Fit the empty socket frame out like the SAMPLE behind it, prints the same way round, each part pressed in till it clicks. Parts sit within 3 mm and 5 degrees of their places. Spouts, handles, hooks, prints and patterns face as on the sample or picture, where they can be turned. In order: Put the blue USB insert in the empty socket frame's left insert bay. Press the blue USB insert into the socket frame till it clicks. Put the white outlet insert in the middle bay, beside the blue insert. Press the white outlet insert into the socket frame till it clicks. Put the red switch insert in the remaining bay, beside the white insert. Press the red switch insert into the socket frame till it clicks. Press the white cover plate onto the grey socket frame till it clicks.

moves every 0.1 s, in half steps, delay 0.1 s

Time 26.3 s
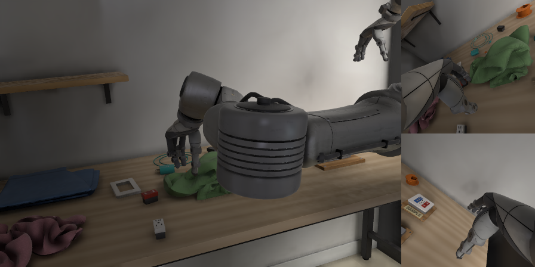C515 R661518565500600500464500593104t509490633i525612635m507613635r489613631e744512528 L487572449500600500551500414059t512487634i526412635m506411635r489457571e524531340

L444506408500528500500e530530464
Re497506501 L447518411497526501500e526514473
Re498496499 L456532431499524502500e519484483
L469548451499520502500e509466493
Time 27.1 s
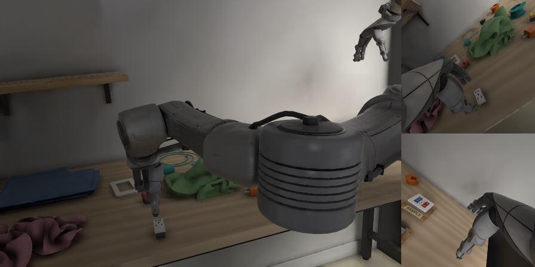C515 R661518565500600500464500593104t509490633i525612635m507613635r489613631e744512528 L472583425500600500524500403059t512487634i526412635m506411635r489457571e531530333

hold
hold
hold
hold
hold
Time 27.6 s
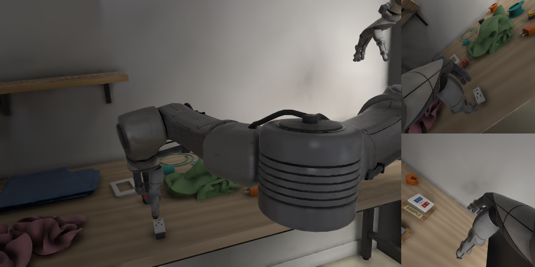C515 R661518565500600500464500593104t509490633i525612635m507613635r489613631e744512528 L472583425500600500524500403059t512487634i526412635m506411635r489457571e531530333

hold
L504496501
L506496502
hold
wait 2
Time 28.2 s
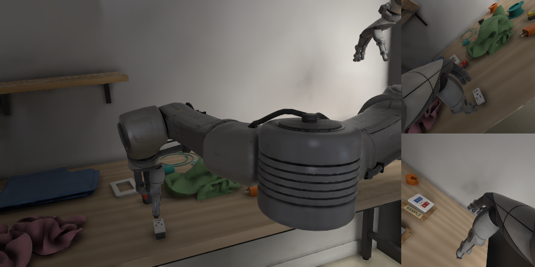C515 R661518565500600500464500593104t509490633i525612635m507613635r489613631e744512528 L472583426500600500524500403059t512487634i526412635m506411635r489457571e531530333

L502510501e496488505
L504522501t500499500i500502500m500501500e496486505
L506532502502502501500t500498500i500501500e495478507
L504534501t500493499i500504500m500504500r500500498e495472509
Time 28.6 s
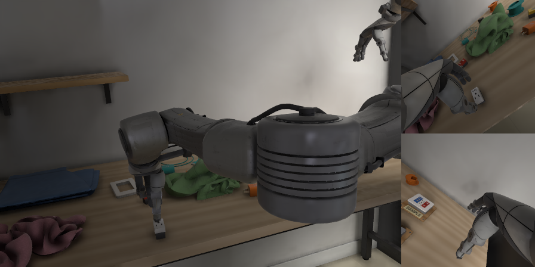C515 R661518565500600500464500593104t509490633i525612635m507613635r489613631e744512528 L472588426500600500523500403058t513486634i526413635m506412635r489457571e530527333

L503534499t500498500i500503500m500503500r500499500
L503530499t500499500i500501500m500501500
L503522499t500493499i500504499m500504499r500500499
L503514499t500497500i500503500m500503500r500501500e495488507
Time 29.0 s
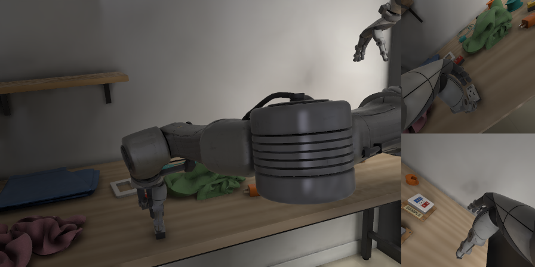C515 R661518565500600500464500593104t509490633i525612635m507613635r489613631e744512528 L472595426500600500523500403051t513482634i526416635m506415635r489456571e530525335

L503506499t500496500i500503500e495486507
Lt500490499i499506500m500505500r500500498
Lt500501500i500500501m500501500r500500501
Lt500502500
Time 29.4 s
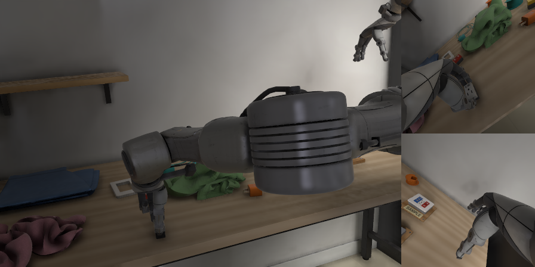C515 R661518565500600500464500593104t509490633i525612635m507613635r489613631e744512528 L472596426500600500523500403042t514477634i525419636m506419635r489457570e529523335

Lt500495500i500503500m500502500r500500501
Lt501486498i500507498m500506499r500500497
Lt501481496i499510498m500509498
Lt501483496r500500497
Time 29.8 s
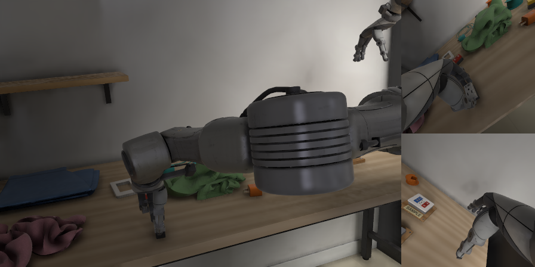C515 R661518565500600500464500593104t509490633i525612635m507613635r489613631e744512528 L472596426500600500523500403040t514476634i526420635m506420635r489457569e529523335

Lt501482496i499510499m500510498r500500497
Lt501483496i499511498r500500497
Lt501482496r500500497
Lt501482496i499510498r500499497
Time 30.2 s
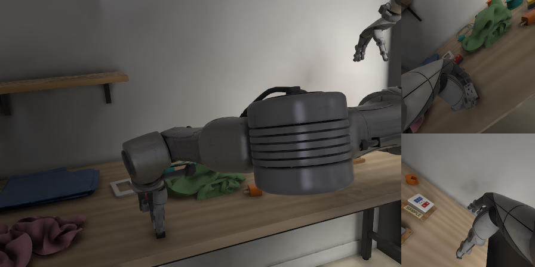C515 R661518565500600500464500593104t509490633i525612635m507613635r489613631e744512528 L472596426500600500523501403039t514476634i526421636m507421635r489457565e529523335

L503494499t501482496r500499497
L503482499t501482496r500499497
L503464499500502500500t501482496r500499498
L504436499500510500500t501482496i499509498
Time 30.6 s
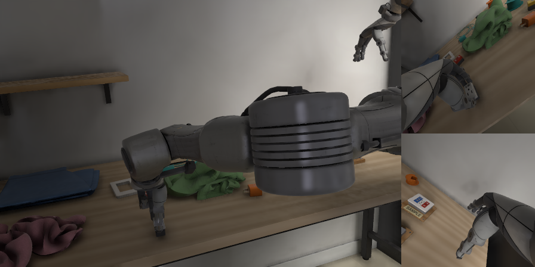C515 R661518565500600500464500593104t509490633i525612635m507613635r489613631e744512528 L472592426500600500522501403039t514476634i526421636m507421635r489455562e530523335

L507410505500520500500t501482495r500498499e497508501
L521402514500534500500t501482495e487506512
L537406526501544498500t501482495e477502524
L559430544499550497500t501482496e473498529
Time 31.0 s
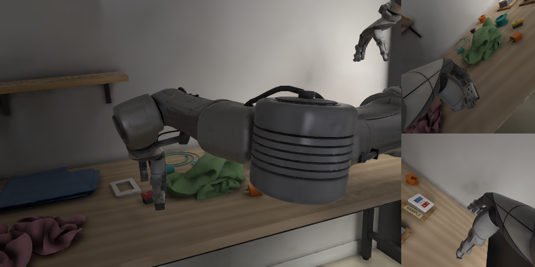C515 R661518565500600500464500593104t509490633i525612635m507613635r489613631e744512528 L476574429500600501500501400039t514476634i526421635m507421635r489454561e529524336

L577454557498552499500t501482496e468494535
L587478565500550500500t501482496
L591492566501550498500t501482496
L591498566501550498500t501482496
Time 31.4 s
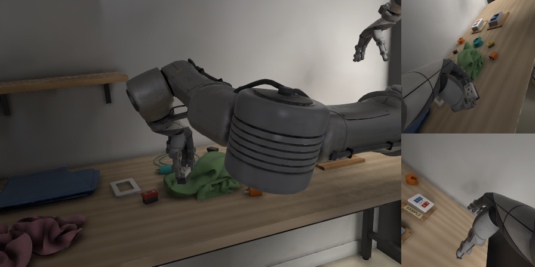C515 R661518565500600500464500593104t509490633i525612635m507613635r489613631e744512528 L491568440500600500468500405039t514476634i526421635m507421635r489454561e524523341

L591498566501550498500t501482496
L593498567501552498500t501482496
L593498567501552498500t501482496m500509497
L593498567500550500500t501482496
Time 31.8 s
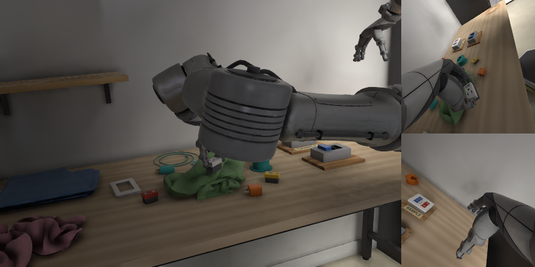C515 R661518565500600500464500593104t509490633i525612635m507613635r489613631e744512528 L512568456500600500432500426039t514476634i526421635m507421635r489454561e515516356

L593498567500550500500t501482496
L592498564501550498500t501481496
L592498564501550498500t501481496
L591498566501550498500t501481496e485448620
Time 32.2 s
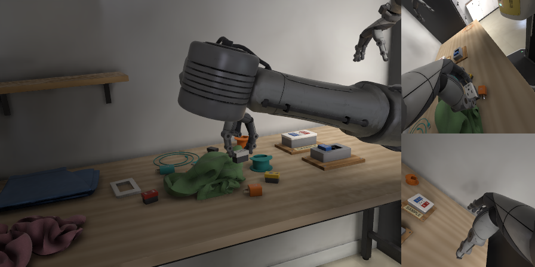C515 R661518565500600500464500593104t509490633i525612635m507613635r489613631e744512528 L529568468500600500412500452039t514476634i526421635m507421635r489454561e510509371

L591498566501550498500t501481496m499509497e493448627
L589496566503550499500t501481496e502452632
L590500564501550498500t501481496
L590500564500548500500t501481496
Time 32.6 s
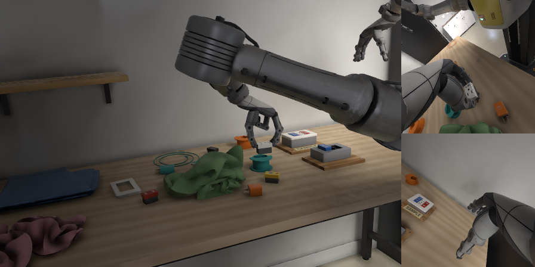C515 R661518565500600500464500593104t509490633i525612635m507613635r489613631e744512528 L550568485500600500400500492039t514476634i526421635m507421635r489454561e509497404

L590500564500548500500t501481496e525480638
L590498564503548499500t501481496e537484636
L590498564503550499500t501481496e544492634
L588498563501550498500t501481496
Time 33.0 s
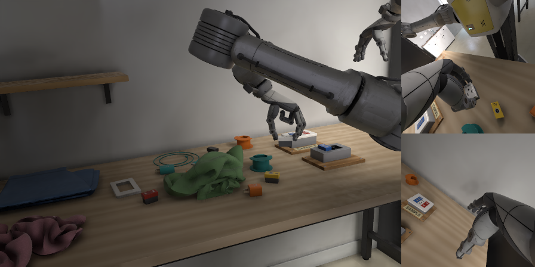C515 R661518565500600500464500593104t509490633i525612635m507613635r489613631e744512528 L569568499500600499404500529039t514476634i526421635m506421635r489454561e517493432

L588498563501548498500t501481496e550524628
L588498563500548500500t501481496e558532624
L586498562502548501500t501481496e570530620
L588498563503548499500t501481496e576542616
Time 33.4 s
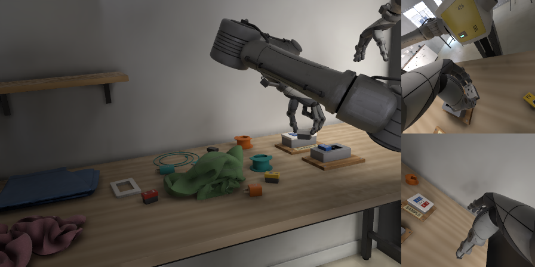C515 R661518565500600500464500593104t509490633i525612635m507613635r489613631e744512528 L588568513500600499421501561039t514476634i526421635m506421635r489454561e530498459

L588500563503548499500t501481496
L584510562500548500500t501481496i499508499
L581520558502548501500t501481495e609538594
L564538546502544501500t501481495e597540575
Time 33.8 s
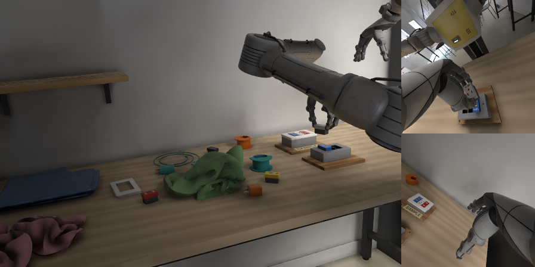C515 R662518565500600500464500593104t509490633i525612635m507613635r489613631e744512528 L607570527501600499448502585039t514476634i526421636m506421635r489454561e550507480

L544550531502538501500t501481495e574544554
L521546514502526501500t501482495i499509498e546536533
L505532504502516501500t501482496
L499514497t501482496
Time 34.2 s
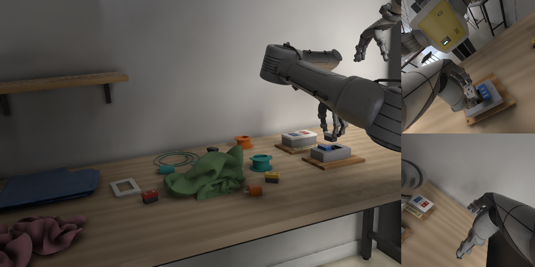C515 R662518565500600500464500593104t509490633i525612635m507613635r489613631e744512528 L613579531500600498467502594039t514476634i525421635m506421635r489454561e561513488

L499502497503502499500t501481496
L499498497t501481496
Lt501481496
Lt501481496
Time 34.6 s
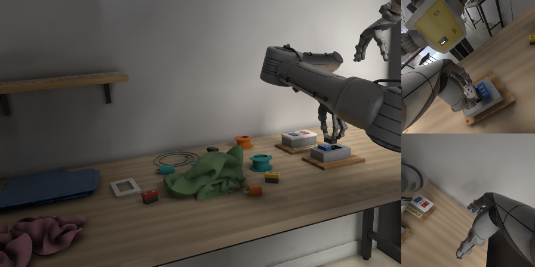C515 R662518565500600500464500593104t509490633i525612635m507613635r489613631e744512528 L613580531501600499468501595039t514476634i525421635m506421635r489454561e560514488

Lt501481496
Lt501481496
Lt501481495
Lt501481495
Lt501481495
Lt500481496
Lt500481496
L498498495t500481496
L496498494t500481495
Lt500481495
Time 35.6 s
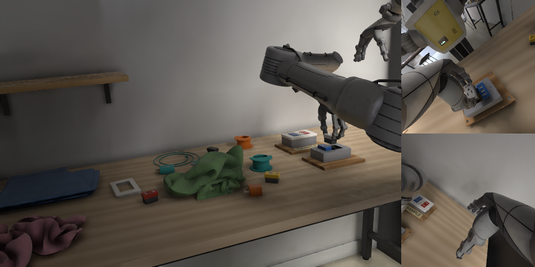C515 R662518565500600500464500593104t509490633i525612635m507613635r489613631e744512528 L613580531501600499468501595039t514476634i525421635m506421635r489454561e560514488

Lt500481495
Lt500481496
Lt500481496
L499500497t500481496
L501504496503500499500t500481495
L501510496t500481495
L499516496t500481495
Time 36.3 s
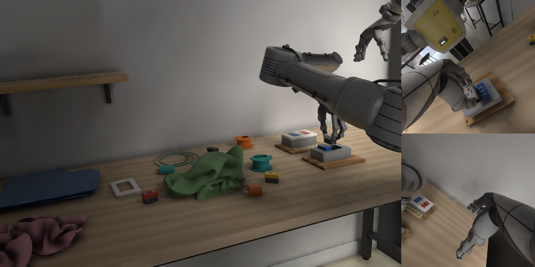C515 R662518565500600500464500593104t509490633i525612635m507613635r489613631e744512528 L613581531501600500468500595039t514476634i525421635m506421635r489454561e559514488

L499522496t500481495
L499524497t500481496
L499524497t500481496
L499522497t500481496e505512504
